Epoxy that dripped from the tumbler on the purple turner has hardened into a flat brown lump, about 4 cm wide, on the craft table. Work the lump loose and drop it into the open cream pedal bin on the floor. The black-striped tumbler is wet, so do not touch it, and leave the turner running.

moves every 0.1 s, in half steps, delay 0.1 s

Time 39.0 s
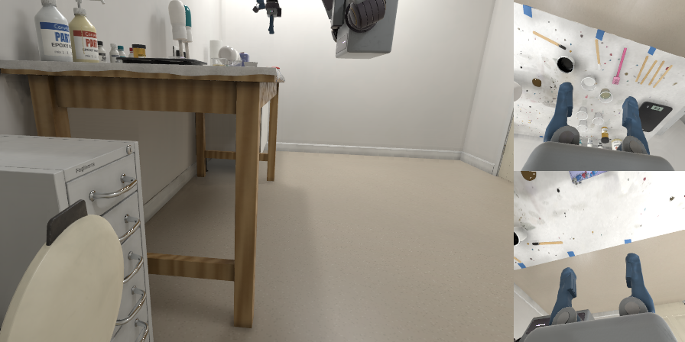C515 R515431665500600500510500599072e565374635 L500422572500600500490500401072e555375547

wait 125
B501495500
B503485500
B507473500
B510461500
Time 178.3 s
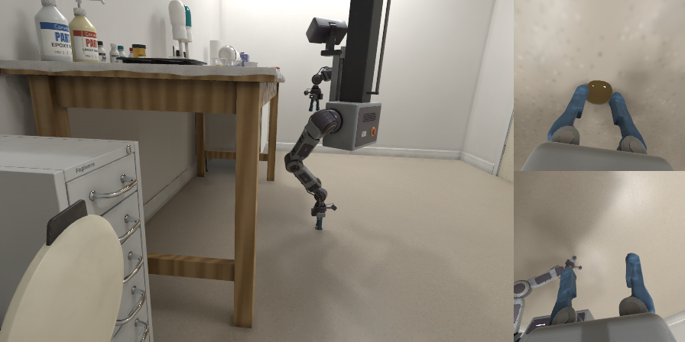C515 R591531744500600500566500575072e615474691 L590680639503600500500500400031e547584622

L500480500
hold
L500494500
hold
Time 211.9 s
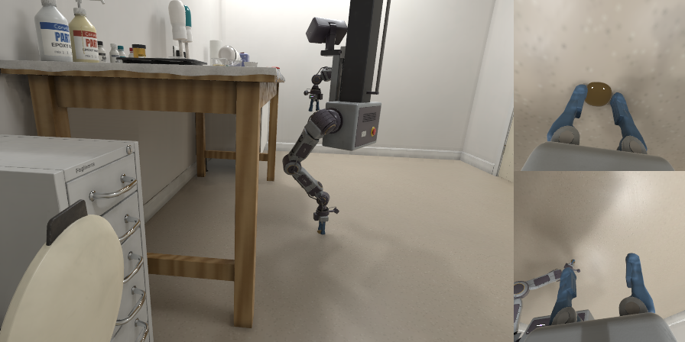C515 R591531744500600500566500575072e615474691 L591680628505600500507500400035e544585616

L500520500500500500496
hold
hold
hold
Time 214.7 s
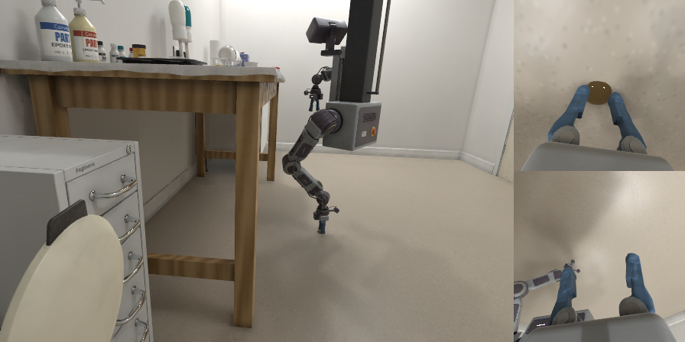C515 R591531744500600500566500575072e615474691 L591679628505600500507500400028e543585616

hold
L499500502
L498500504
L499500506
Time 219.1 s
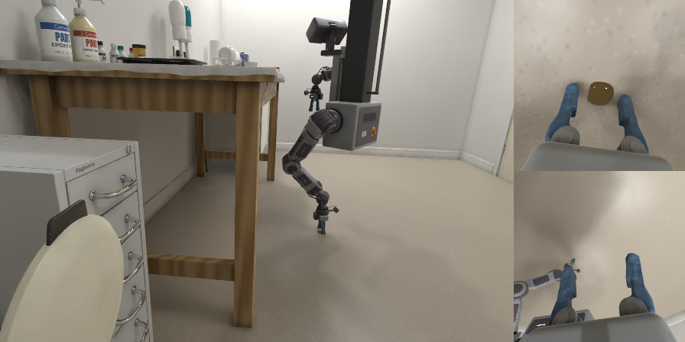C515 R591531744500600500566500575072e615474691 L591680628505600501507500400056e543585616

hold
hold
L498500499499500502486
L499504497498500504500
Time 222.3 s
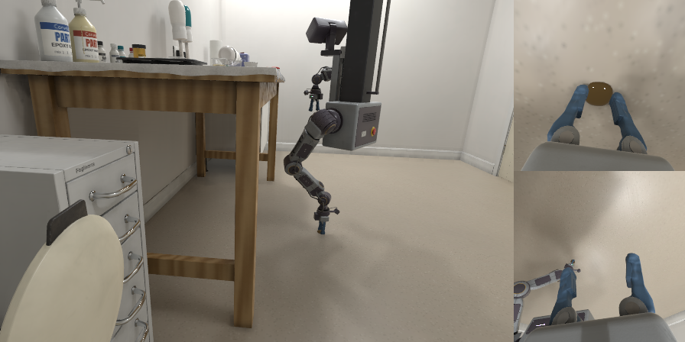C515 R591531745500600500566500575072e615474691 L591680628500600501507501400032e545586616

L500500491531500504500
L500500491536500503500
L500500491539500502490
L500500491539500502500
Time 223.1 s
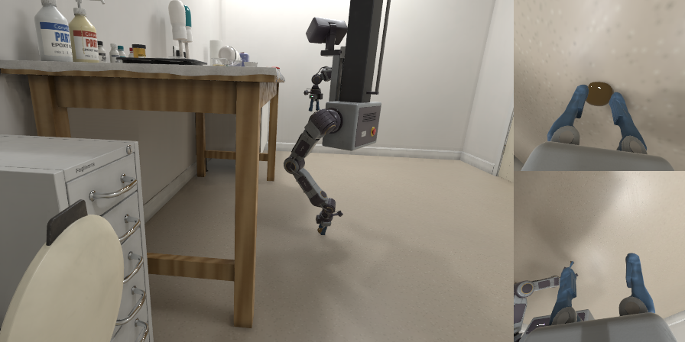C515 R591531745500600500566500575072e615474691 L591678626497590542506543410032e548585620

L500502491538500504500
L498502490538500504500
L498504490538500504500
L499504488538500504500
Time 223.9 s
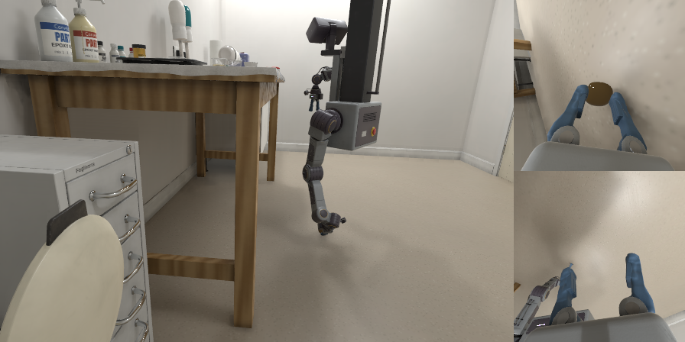C515 R591531745500600500566500575072e615474691 L591676624495563578505578438031e569594611

hold
L500510496
hold
hold
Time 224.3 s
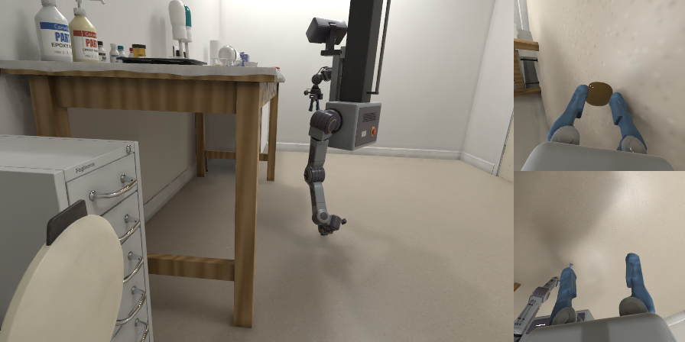C515 R591531745500600500566500575072e615474691 L591676624494560580505580441031e571594607

hold
hold
hold
hold
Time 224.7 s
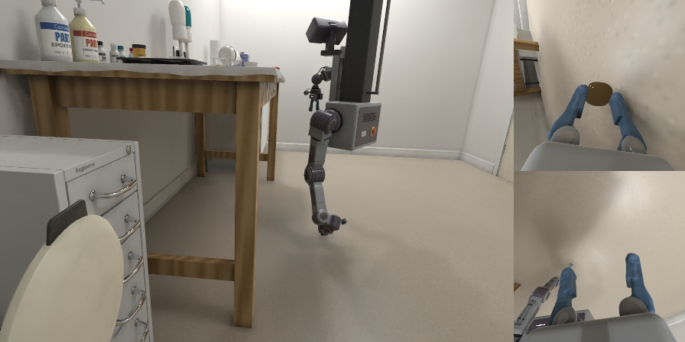C515 R591531745500600500566500575072e615474691 L591676624494560580505580441031e571594607

L499508493496502500500
L499506488489500499500
L500502480478500499500
L500498471470500499500
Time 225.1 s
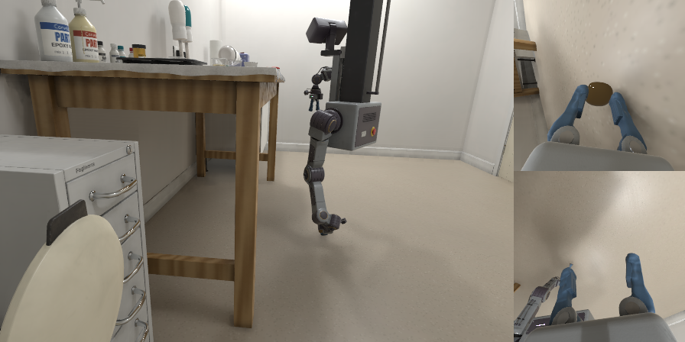C515 R591531745500600500566500575072e615474691 L591676624494562578505578438032e570594608

L500496462463500498500
L503494466462500496500
L503496475462500496500
L503498479462500496500
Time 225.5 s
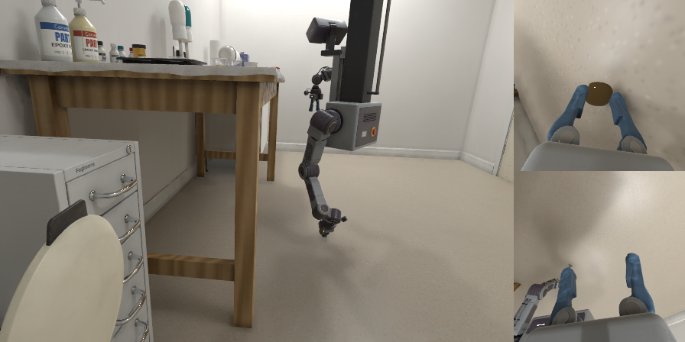C515 R591531744500600500566500575072e615474691 L591675618495577563506564423032e565592615

L503500479469502496500
L502500481475502497500
hold
L500502496492500498500
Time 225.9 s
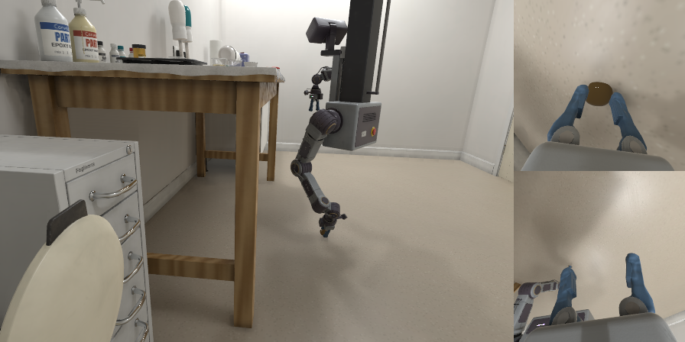C515 R591531744500600500566500575072e615474691 L592675615496587548506549413032e556589618

hold
hold
hold
hold
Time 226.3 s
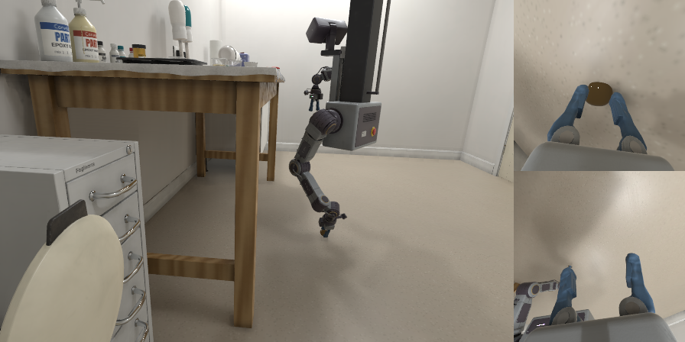C515 R591531745500600500566500575072e615474691 L592675615497588547506547412032e554588618

hold
hold
hold
hold
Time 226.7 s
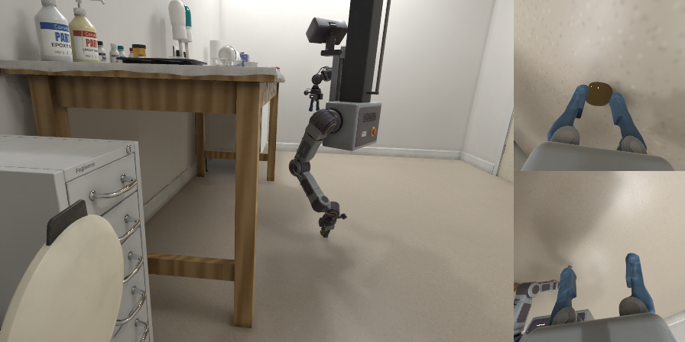C515 R591531744500600500566500575072e615474691 L592675615497588547506547412032e554588618

hold
hold
hold
hold
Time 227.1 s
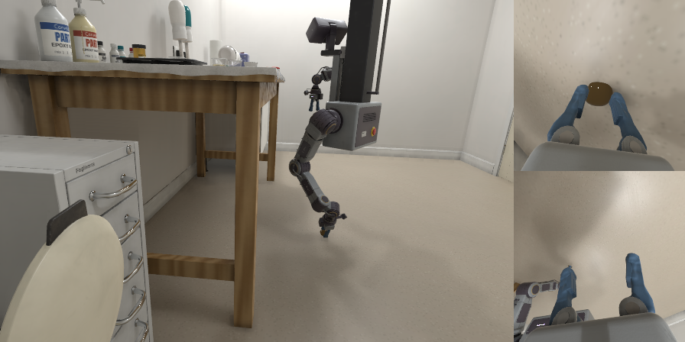C515 R591531744500600500566500575072e615474691 L592675614497588547506547412032e554588618

hold
hold
L498498499494500499500
L498494499485500500500
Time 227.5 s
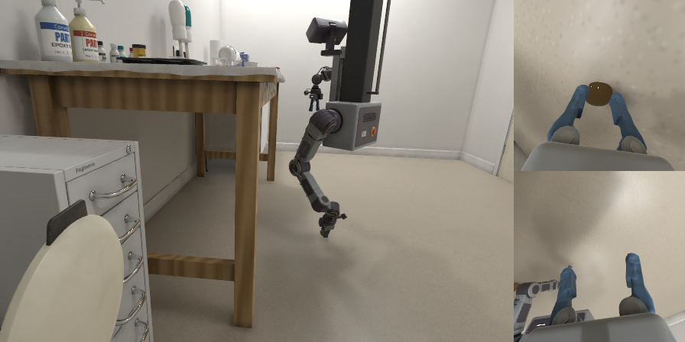C515 R591531744500600500566500575072e615474691 L592675614497588547506547412032e554588618

L496490500474500499500
L495486502466500497500
L496484505462500496500
L496482505462500496500
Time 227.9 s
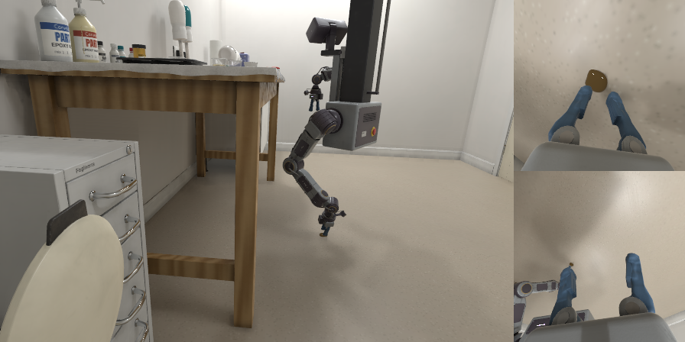C515 R591531744500600500566500575072e615474691 L591673614497595532507533406022e546586617

L496488505473500496500
hold
L499498502
hold
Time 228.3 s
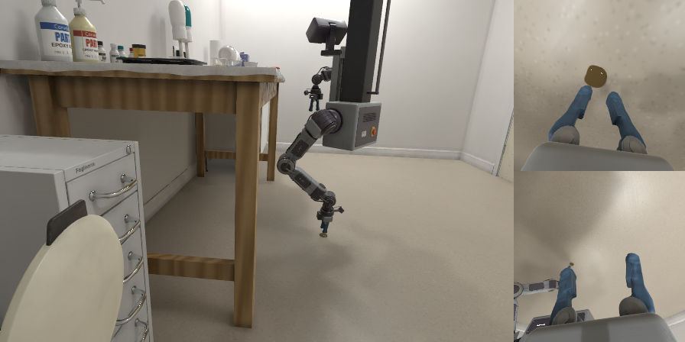C515 R591531744500600500566500575072e615474691 L590671615499598518507518402022e537583610

hold
hold
hold
hold
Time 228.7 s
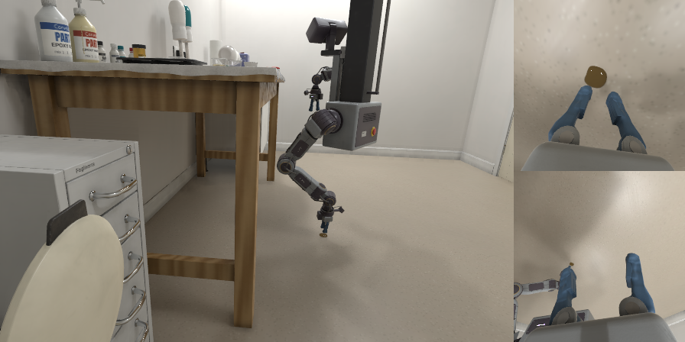C515 R591531744500600500566500575072e615474691 L591671615499598518507518402022e537583610

hold
hold
hold
hold
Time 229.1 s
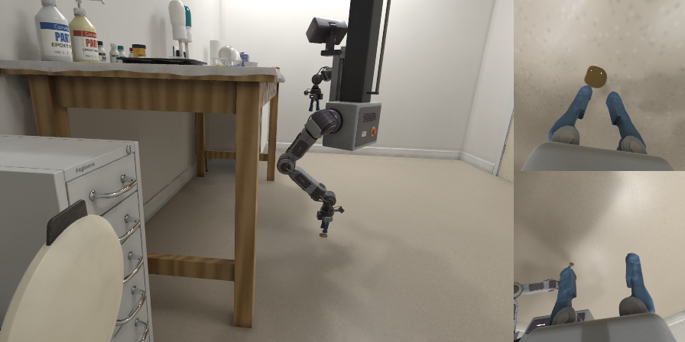C515 R591531744500600500566500575072e615474691 L591671615499598518507518402022e537583610

hold
hold
hold
hold
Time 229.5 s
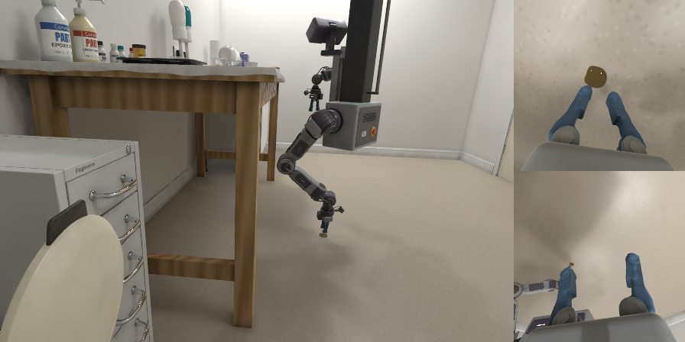C515 R591531744500600500566500575072e615474691 L591671615499598518507518402022e537583610

hold
hold
hold
hold
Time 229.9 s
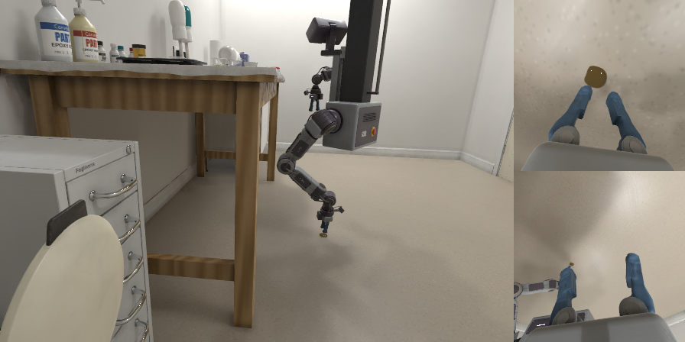C515 R591531744500600500566500575072e615474691 L591671615499598518507518402022e537583610

hold
hold
hold
hold
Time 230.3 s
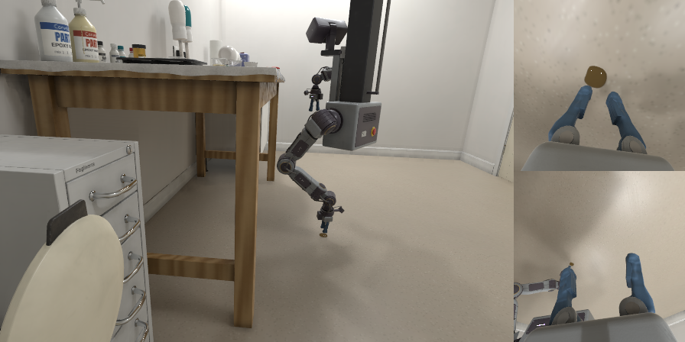C515 R591531744500600500566500575072e615474691 L591671615499598518507518402022e537583610

hold
hold
hold
hold
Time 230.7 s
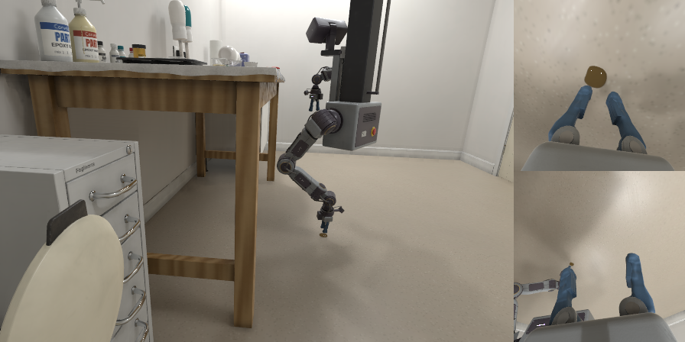C515 R591531744500600500566500575072e615474691 L591671615499598518507518402022e537583610

hold
hold
hold
hold
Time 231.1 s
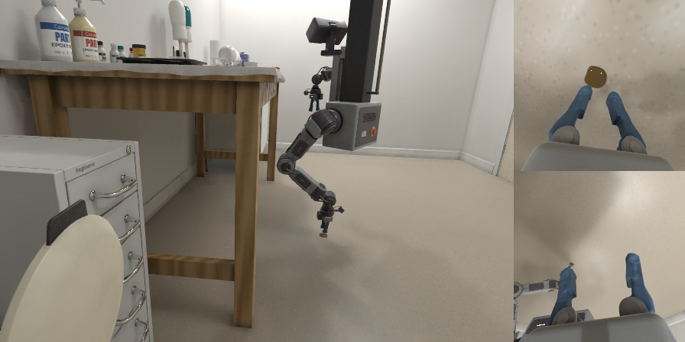C515 R591531744500600500566500575072e615474691 L591671615499598518507518402022e537583610

hold
hold
hold
hold
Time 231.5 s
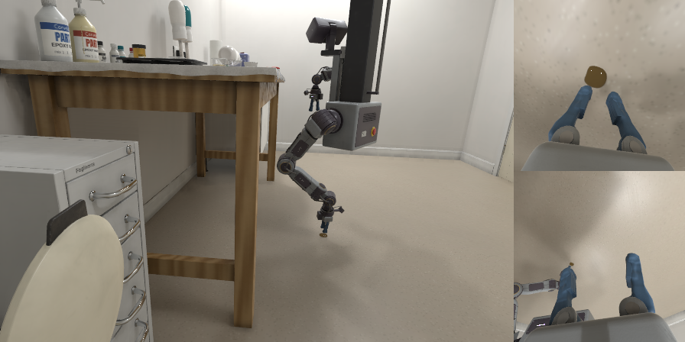C515 R591531744500600500566500575072e615474691 L591671615499598518507518402022e537583610

hold
hold
hold
hold
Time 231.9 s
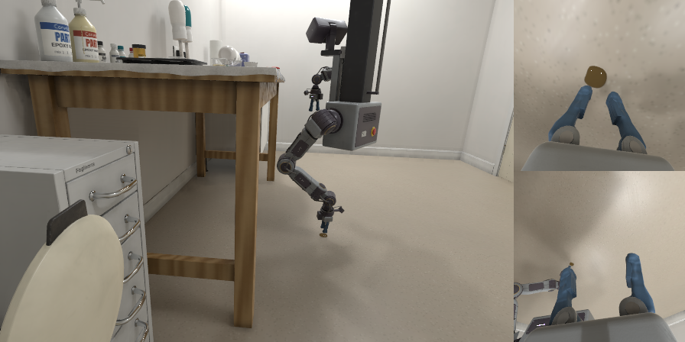C515 R591531744500600500566500575072e615474691 L591671615499598518507518402022e537583610

hold
hold
hold
hold
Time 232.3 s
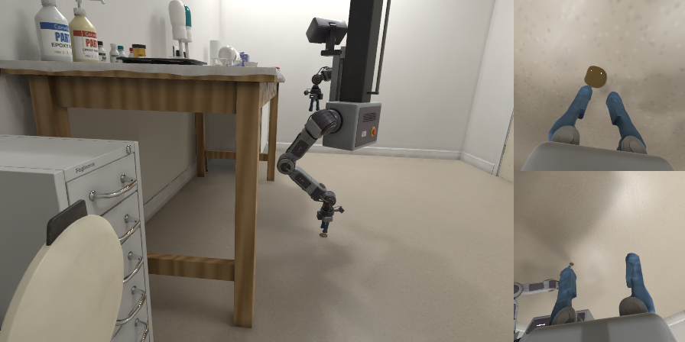C515 R591531744500600500566500575072e615474691 L591671615499598518507518402022e537583610

hold
hold
hold
hold
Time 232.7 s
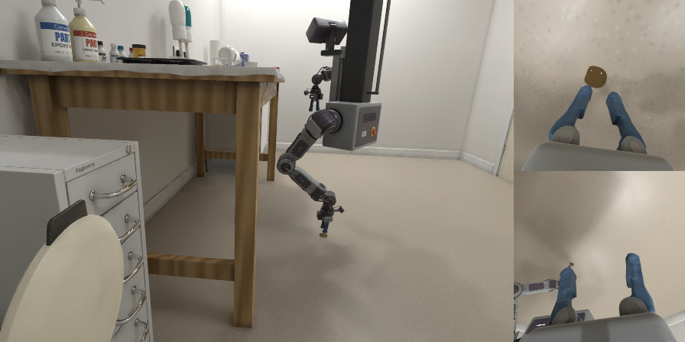C515 R591531744500600500566500575072e615474691 L591671615499598518507518402022e537583610

hold
hold
hold
hold
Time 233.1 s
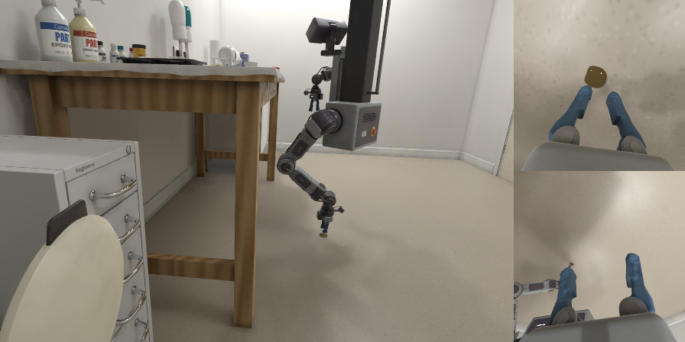C515 R591531744500600500566500575072e615474691 L591671615499598518507518402022e537583610

hold
hold
L501504503497502501534
L502508505494504499500
